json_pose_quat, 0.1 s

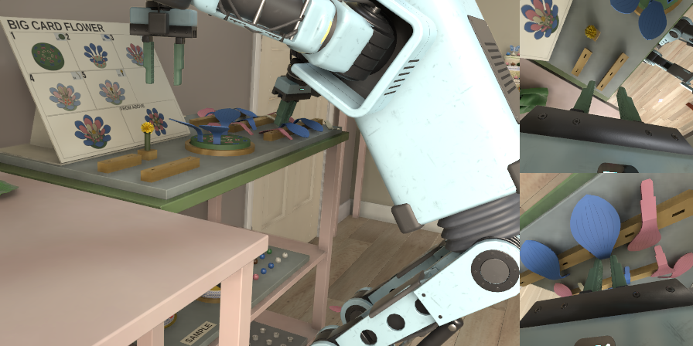R 422 -239 851, 35 -9 -93, 25 97 0, 15. L 414 290 991, 0 0 -100, -93 -38 1, 40. Base. Camera -219 1121 1085, 44 -86 -25, -88 -47 5
{"right": {"position": [0.422, -0.239, 0.851], "rotation": [0.180, 0.122, 0.976, -0.022], "gripper": 0.015}, "left": {"position": [0.414, 0.290, 0.991], "rotation": [0.003, 0.831, -0.557, 0.000], "gripper": 0.040}, "base": [0.000, 0.000, 0.000]}

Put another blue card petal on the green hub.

{"right": {"position": [0.422, -0.239, 0.855], "rotation": [0.180, 0.122, 0.976, -0.021], "gripper": 0.013}}
